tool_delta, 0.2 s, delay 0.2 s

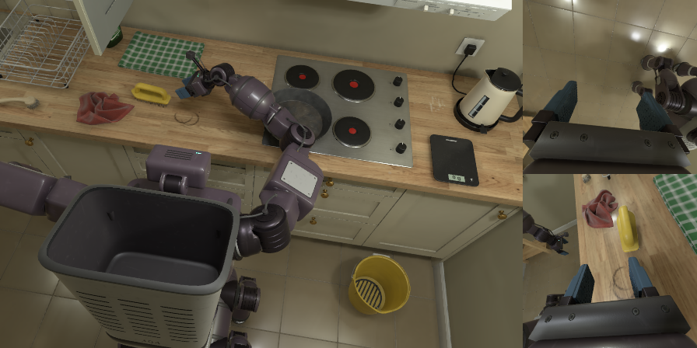R -224 1067 989, -83 55 10, 24 19 95, 56. L -666 1409 636, -1 100 -1, 99 1 -15, 94. Camera 2134, 5 86 51, 100 -6 0

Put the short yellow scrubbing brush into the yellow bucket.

R539529579490490483500 L500500500
